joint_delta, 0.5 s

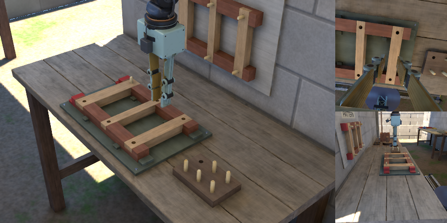R joints 2 39 107 2 34 -4, 776 -23 966, 1 2 -100, 0 -100 -2, 34. Torso joints 164. Camera 74 -920 1693, 52 64 -57, 78 -63 0

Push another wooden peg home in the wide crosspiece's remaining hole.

R595493529484482418500
